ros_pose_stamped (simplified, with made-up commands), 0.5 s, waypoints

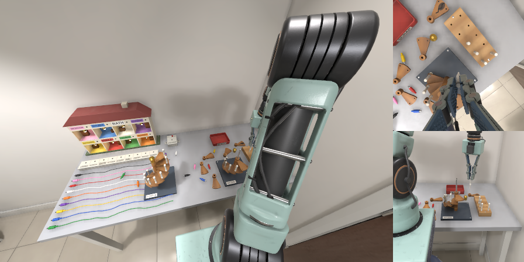R 405 -272 220, 1 0 -100, -45 -90 0, 8. Base. Camera 2 118 728, 73 -15 -67, -21 -98 0
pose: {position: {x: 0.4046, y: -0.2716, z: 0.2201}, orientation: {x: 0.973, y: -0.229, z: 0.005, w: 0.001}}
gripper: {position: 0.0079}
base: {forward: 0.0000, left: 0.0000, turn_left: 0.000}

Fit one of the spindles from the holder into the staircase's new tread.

pose: {position: {x: 0.3303, y: -0.2026, z: 0.2113}, orientation: {x: 0.974, y: -0.229, z: 0.000, w: -0.001}}
gripper: {position: 0.0002}
base: {forward: -0.0001, left: 0.0000, turn_left: 0.000}
